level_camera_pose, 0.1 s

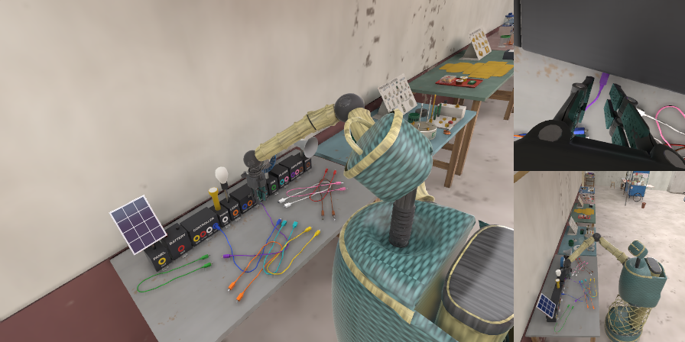R -115 903 1196, 0 100 0, 76 0 65, 30. Base. Camera 976, -7 52 85, 99 14 0
R471726549500600500576500565030 B500500500

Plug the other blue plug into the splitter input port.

R473722542500600500583500555030
